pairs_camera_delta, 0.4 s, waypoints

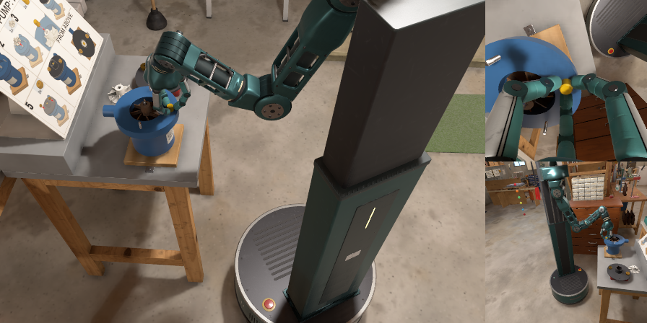R -191 -147 1192, 0 59 80, 59 65 -48, 16, tips 0 -16 151, 14 8 151, -14 8 152. Base. Camera 1050, 0 -59 -81

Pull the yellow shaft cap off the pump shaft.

position x=+0 y=+0 z=+0 rotation rx=+0.1 ry=-0.2 rz=-0.1 grip=+21 thumb thumb_x=+0 thumb_y=-11 thumb_z=+1 index index_x=+9 index_y=+5 index_z=+1 middle middle_x=-10 middle_y=+6 middle_z=+0 | base forward=+0 left=+0 turn_left=+0.0
